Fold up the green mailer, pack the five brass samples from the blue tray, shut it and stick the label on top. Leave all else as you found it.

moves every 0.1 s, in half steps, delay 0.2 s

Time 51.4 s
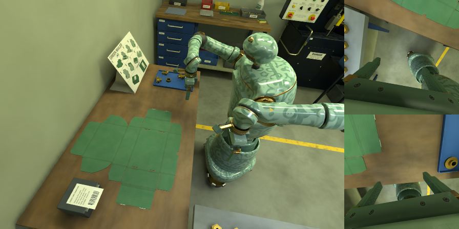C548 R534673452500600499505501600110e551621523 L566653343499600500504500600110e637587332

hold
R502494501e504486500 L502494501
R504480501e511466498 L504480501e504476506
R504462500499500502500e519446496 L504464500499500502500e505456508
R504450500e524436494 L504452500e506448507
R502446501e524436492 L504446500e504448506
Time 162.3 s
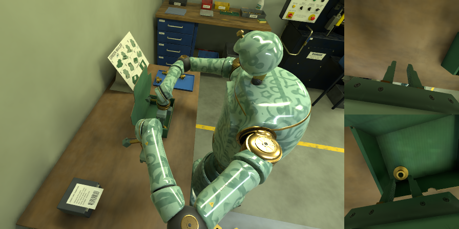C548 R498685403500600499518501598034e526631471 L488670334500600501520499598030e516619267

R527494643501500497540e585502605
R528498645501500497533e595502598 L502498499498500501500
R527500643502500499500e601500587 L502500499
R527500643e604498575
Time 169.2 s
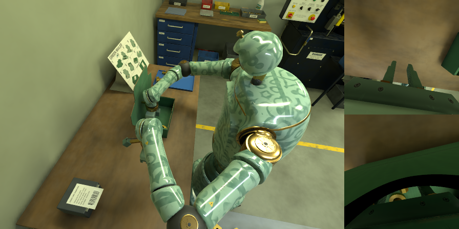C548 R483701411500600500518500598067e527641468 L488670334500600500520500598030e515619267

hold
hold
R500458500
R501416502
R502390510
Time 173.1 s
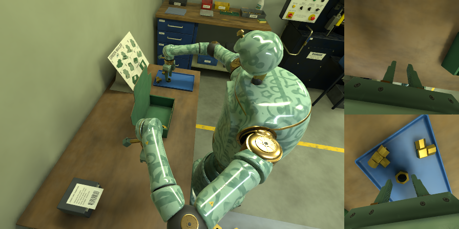C548 R505697519501600499544500590052e576630511 L488670334500600500520500598030e515619267

R500506500
hold
hold
R502498499500500500460
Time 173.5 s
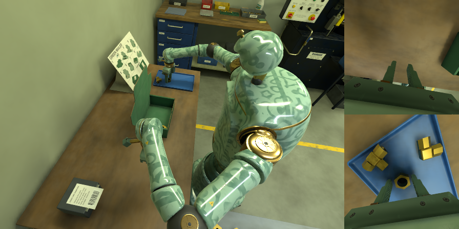C548 R505701519501600500544500590052e575631511 L488670334500600500520500598030e515619267

R502498499500500500460
R500498500500500500460
R500498500501500502490
R500498500501500502490
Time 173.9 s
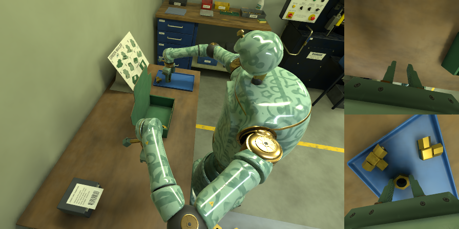C548 R505701519501600499544500590040e575631511 L488670334500600500520500598030e515619267

R502498499500500500490
hold
hold
hold
hold
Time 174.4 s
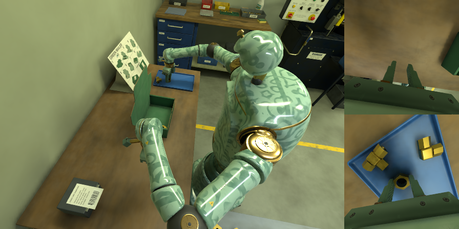C548 R505701519500600500544500590040e575631511 L488670334500600500520500598030e515619267

hold
hold
R501498502
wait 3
R502464495
R504426485
R511404456500490500500
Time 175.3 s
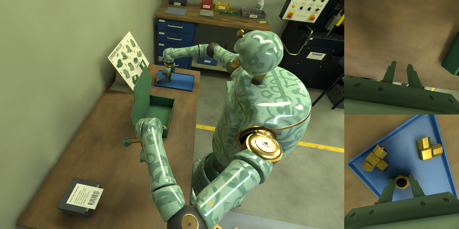C548 R505701519500600500544500590040e575631511 L488670334500600500520500598030e515619267

R516402421500480500500
R522418395499476498500
R526442380497476497500
R523468368497476499500
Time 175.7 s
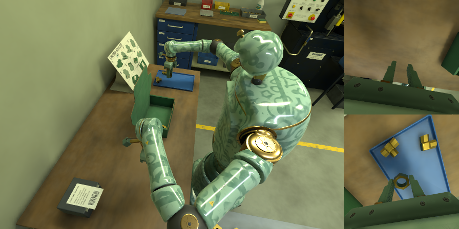C548 R507683510499600501537500593040e580625513 L488670334500600500520500598030e515619267

R513488359497478499500
R496498356497486499500
R482498357
R478500359
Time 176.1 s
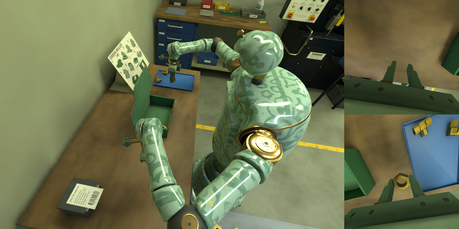C548 R511675482500600500520500598040e577624512 L488670334500600500520500598030e515619267

R476500360
R477500357
R476502360
R477516366
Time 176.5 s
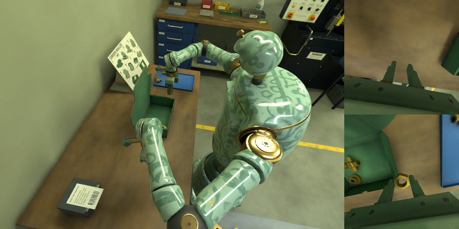C548 R506675452501600500518500598040e556626504 L488670334500600500520500598030e515619267

R481538382
R490570426
R498594470e498574475
R501590493
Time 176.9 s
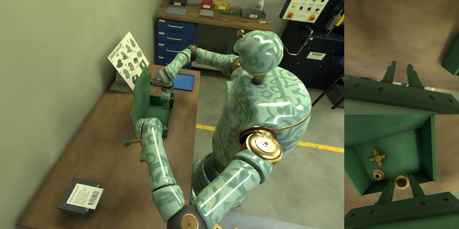C548 R501679423501600501518499598040e536628486 L488670334500600500520500598030e515619267

R502570499
R502544499
R502524499498500501510
R503510501500500500509
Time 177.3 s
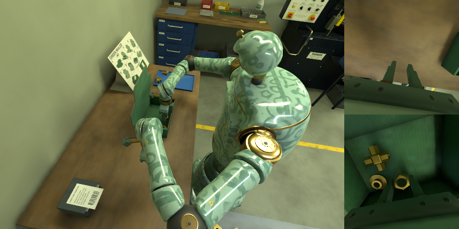C548 R501698419501600500518500598040e536641482 L488670334500600500520500598030e515619267

hold
hold
hold
hold
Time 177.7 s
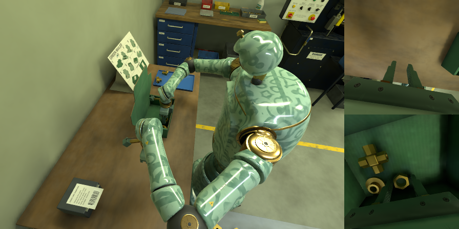C548 R501701419501600500518500598049e537643482 L488670334500600500520500598030e515619267

R500458500
R499412503
R499384513
R499380533500500500530
R497414578e535448550
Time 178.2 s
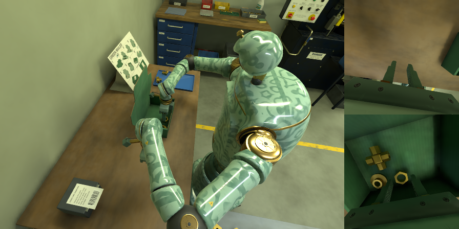C548 R501692420500600500519500598049e536637483 L488670334500600500520500598030e515619267

R495454620e564480568
R495480639e577492571
R495486644e577494562
R494486642502500499500e574496551
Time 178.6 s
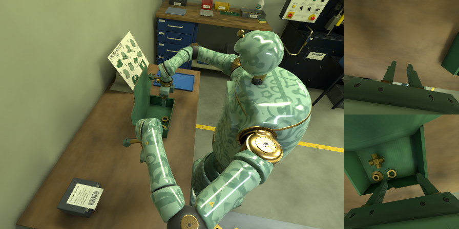C548 R500674435500600499518501598079e543626494 L488670334500600500520500598030e516619267

R494486642502498499500
R493488645502492499500
R490492644502486499500
R478506640502484499500
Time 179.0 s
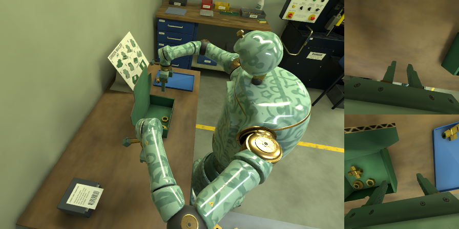C548 R498671466500600499518501598079e559624506 L488670334500600500520500598030e516619267

R465520635502484499500
R457540628503484501500
R455556618503482501500
R465562591503482501500
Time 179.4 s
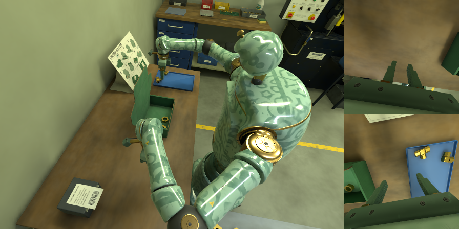C548 R494672496501600498506502600079e564626508 L488670334500600500520500598030e515619267

R477560562503484501500
R490536533503490501500
R498512512
hold
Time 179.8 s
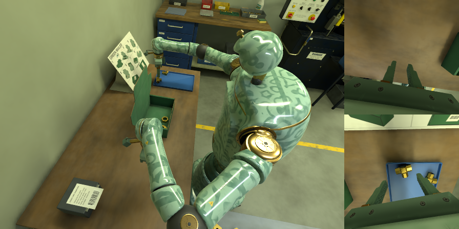C548 R486684516501600498494502600079e557632503 L488670334500600500520500598030e515619267

hold
R498532496503502501494
R497564493
R498564494500502500500
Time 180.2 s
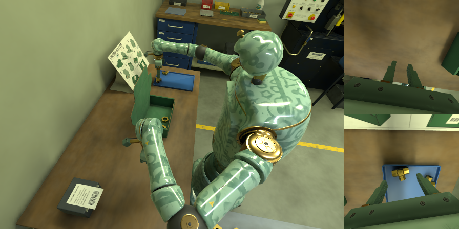C548 R486686518501600499492501600079e556632503 L488670334500600500520500598030e515619267

R501546497
R502526499
R503514501
R500506500
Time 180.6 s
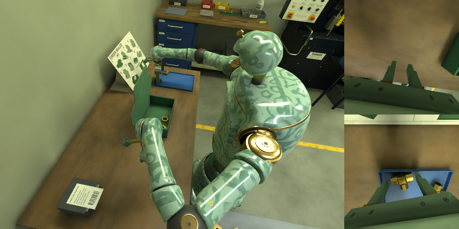C548 R485699517501600500494500600073e555637501 L488670334500600500520500598030e515619267

hold
hold
R502498499500500500460
R502498499500500500460
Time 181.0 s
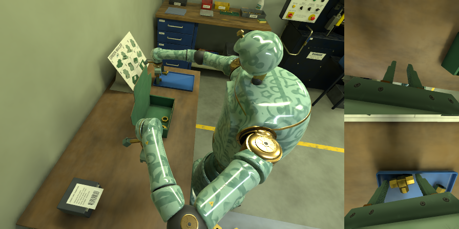C548 R485701517501600500494500600073e555638500 L488670334500600500520500598030e515619267

R500500500500500500460
R500500500500500500490
R500500500500500500490
R502500499500500500490
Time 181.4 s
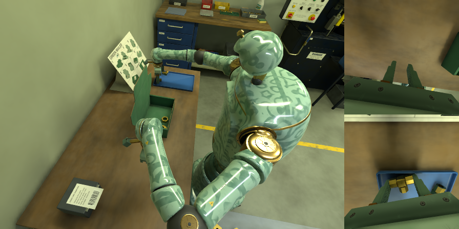C548 R485701517501600500494500600057e555638500 L488670334500600500520500598030e515619267

hold
hold
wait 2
R503464497500508500500
R505424487501514502500
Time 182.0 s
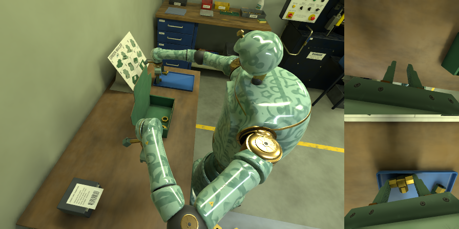C548 R485701517501600500494500600057e555638500 L488670334500600500520500598030e515619267

R517398458501518502500
R531392426498518501500
R541402404497518499500
R545422389497518499500
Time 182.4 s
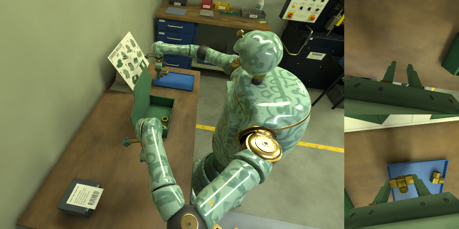C548 R488685510500600501504499600057e559633504 L488670334500600500520500598030e515619267

R533450375499516498500
R515472363499512498500
R494494356497506499500
R479506356
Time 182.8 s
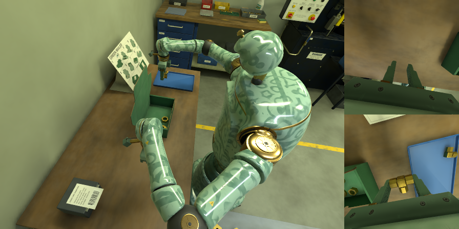C548 R495671485500600501517499599057e564626508 L488670334500600500520500598030e515619267

R473512357
R473514357
R473528363
R476546380
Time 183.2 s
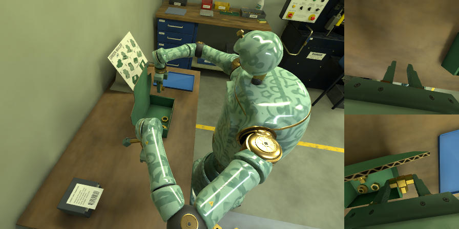C548 R491673454501600500518500598057e550626500 L488670334500600500520500598030e515619267

R486574423
R497594468
R501590493
R502568499e512552493
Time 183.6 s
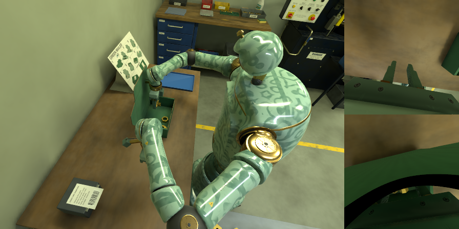C548 R487686433501600501518499598057e537632486 L488670334500600500520500598030e515619267

R502542499e511536495
R500524500499500503510e506518498
R500508500499500503509
R503502501500500500500
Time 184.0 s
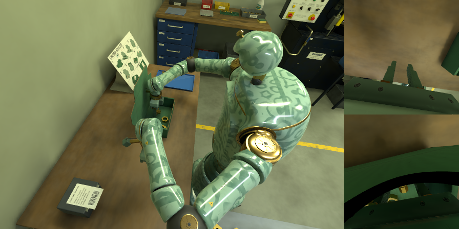C548 R487700433501600500518500598057e538643484 L488670334500600500520500598030e515619267

R500500500
hold
hold
hold
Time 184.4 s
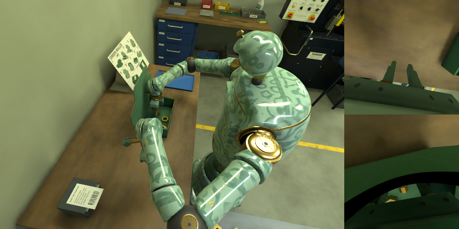C548 R487701433500600500518500598066e539644484 L488670334500600500520500598030e515619267

R501454502
R502408504
R505382515
R509380540500500500495
R518414586
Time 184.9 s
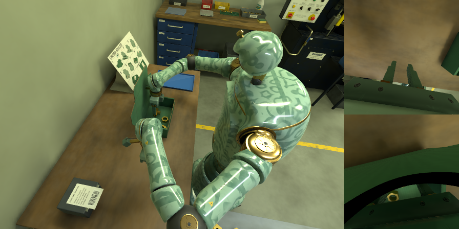C548 R487691434500600500518500598066e538638485 L488670334500600500520500598030e515619267

R526456626501500497500
R530476644
R531482648501496497500e585496559
R531486646501472497500
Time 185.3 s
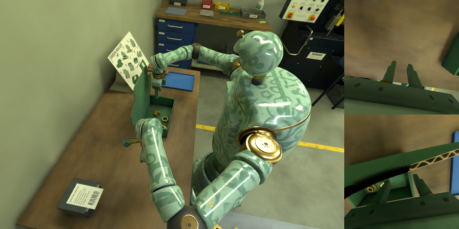C548 R490673450500600500518500598061e546626497 L488670334500600500520500598030e515619267

R530490649501444497500
R521498650501432497500
R511508650502430499500
R505516653502430499500
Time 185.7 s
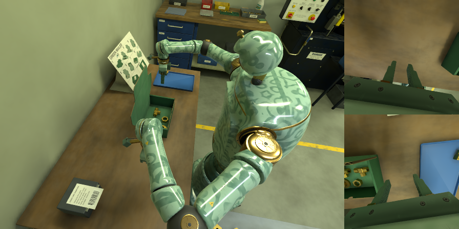C548 R496670482500600499497501600061e563626507 L488670334500600500520500598030e515619267

R504522651502430499500
R502536645502430499500
R502550636502430499500
R503558608502430499500
